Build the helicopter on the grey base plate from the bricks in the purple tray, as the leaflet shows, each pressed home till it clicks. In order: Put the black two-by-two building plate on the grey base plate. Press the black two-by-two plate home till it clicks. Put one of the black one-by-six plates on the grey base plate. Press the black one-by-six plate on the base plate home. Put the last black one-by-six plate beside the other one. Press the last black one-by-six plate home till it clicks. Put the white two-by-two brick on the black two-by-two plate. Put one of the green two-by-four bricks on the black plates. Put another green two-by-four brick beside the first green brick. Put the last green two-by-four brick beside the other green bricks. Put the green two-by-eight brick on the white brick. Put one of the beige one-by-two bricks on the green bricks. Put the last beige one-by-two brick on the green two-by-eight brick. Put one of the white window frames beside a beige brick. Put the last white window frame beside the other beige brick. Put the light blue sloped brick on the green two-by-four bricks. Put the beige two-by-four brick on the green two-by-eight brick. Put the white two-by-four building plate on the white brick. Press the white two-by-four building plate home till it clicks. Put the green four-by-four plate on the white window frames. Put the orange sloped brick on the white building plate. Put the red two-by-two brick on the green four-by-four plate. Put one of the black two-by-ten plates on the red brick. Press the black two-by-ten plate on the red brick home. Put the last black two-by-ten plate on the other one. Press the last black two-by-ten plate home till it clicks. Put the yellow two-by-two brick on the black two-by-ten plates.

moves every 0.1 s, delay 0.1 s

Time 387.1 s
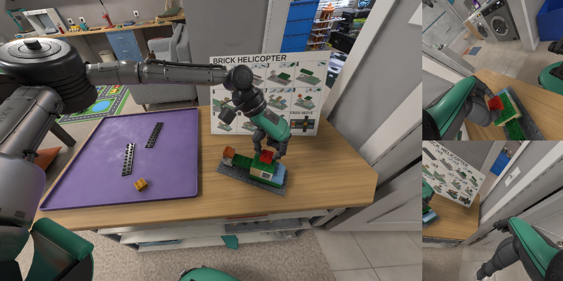C545 R597525264499600500536500593096t515488623i521606624m504606625r487607622l472604602e624533188 L534586314501600500411501546014t515473624i515434625m507455563r490458556l478458551e433522308

L500503501
L502504500
L502504500
L500503500
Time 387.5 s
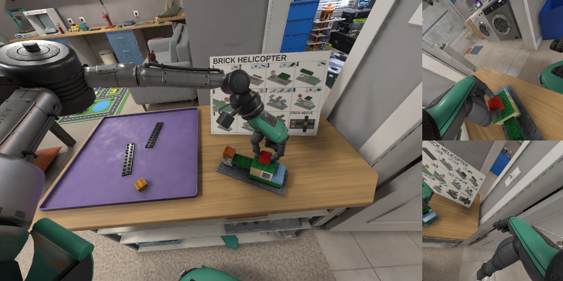C545 R597525264499600500536500593096t515488623i521606624m504606625r487607622l472604602e624533188 L533588314502600501410501544014t515473624i515434625m507455563r490458556l478458551e433522308

L499504500
L500506500
L500507500
L500508500
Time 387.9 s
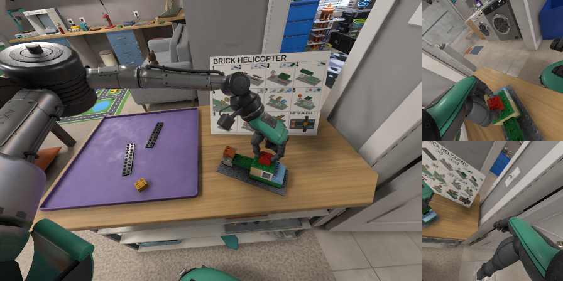C545 R597525264499600500536500593096t515488623i521606624m504606625r487607622l472604602e624533188 L534589315502600501410501544014t515473624i515434625m507455563r490458556l478458551e433523308

L500508500
L500509500
L499510500
L499511500
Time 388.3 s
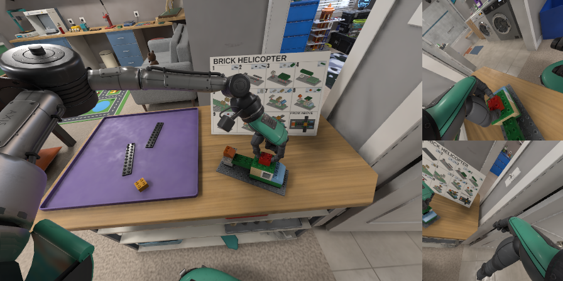C545 R597525264499600500536500593096t515488623i521606624m504606625r487607622l472604602e624533189 L534590315502600501410501544014t515474624i515434625m507455563r490458556l478458551e433524309

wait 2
L499508501t503471489i505528489
L499506501t501490498i502510498
L500504500t500501500i499500500
L499502499i499500500
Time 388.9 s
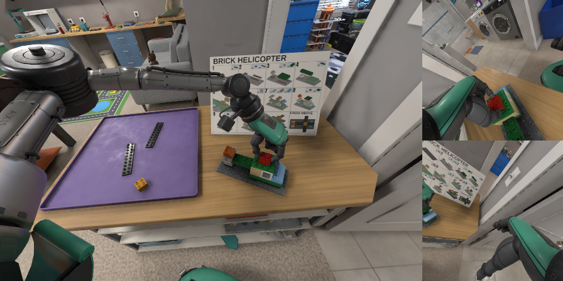C545 R597525264499600500536500593096t515488623i521606624m504606625r487607622l472604602e624533189 L534590315502600501410501544015t516474624i517434625m507455563r490458556l478458551e433524308

Lt499501500i499499500
L499501500t500501500i500499500
Lt500504500i500497500
hold
Li500497500
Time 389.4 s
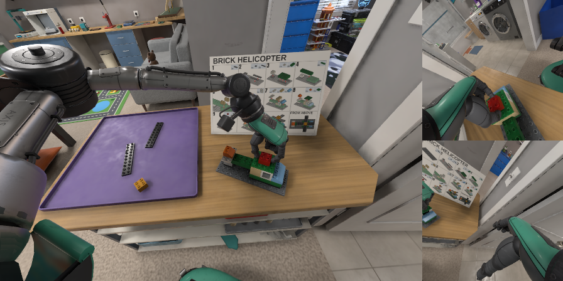C545 R597525264499600500536500593096t515488623i521606624m504606625r487607622l472604602e624533188 L533590315502600501410501544019t515477624i515431626m507455563r490458556l478458551e433524308

Lt500504500i500495499m500501502r500501502l500501501
L500498500t500504500i500492499m500501505r500503503l500500503e502497500
L500495500t500503500i500494500m500502507r500502506l500501504e499495499
L500489500t500501500i500499500m499501507l501502506e499494499
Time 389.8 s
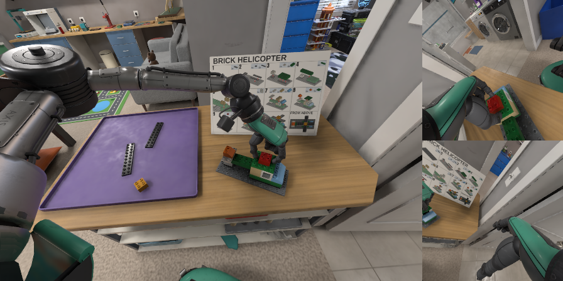C545 R597525264499600500536500593096t515488623i521606624m504606625r487607622l472604602e624533188 L533589315502600501410501544027t515482624i515424625m507456566r490460558l478458553e433523308

L500485500i500502501m499500506r500500503e499494499
L500483500r500500502l500501502e497492498
L500484500t500499500m500500502r500500502l500500502
L500490500m500500501r500500502
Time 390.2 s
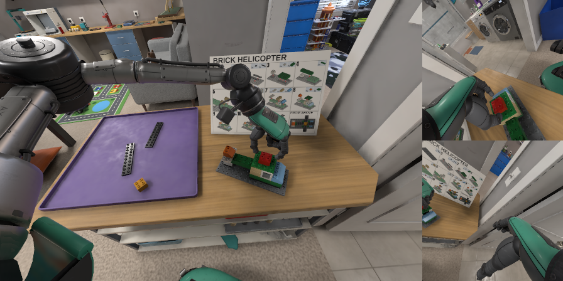C545 R597525264499600500536500593096t515488623i521606624m504606625r487607622l472604602e624533188 L533584314502600501410501544027t515482624i515424626m506457573r490460562l479460558e432520307

L500497500r500500502
Lr500500502
Ll501501501
hold
Lt500503501i500496501
Lt500512502i500486501
